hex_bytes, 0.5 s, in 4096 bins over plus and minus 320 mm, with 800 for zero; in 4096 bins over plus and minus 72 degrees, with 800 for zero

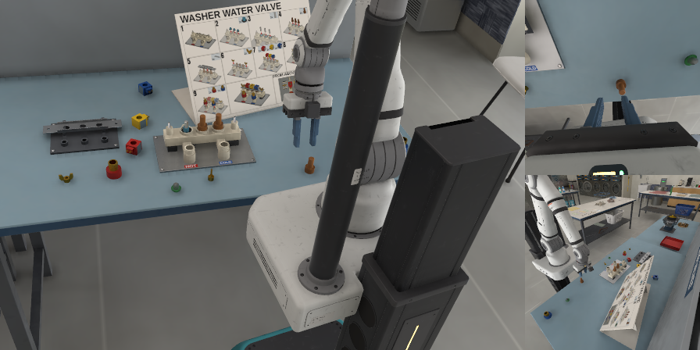R 176 801 1074, 5 97 -24, 97 1 26, 32. Base. Camera 893, 6 65 76, 100 -9 0

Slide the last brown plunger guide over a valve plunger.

7D786F8767F87B2800B5A800800800
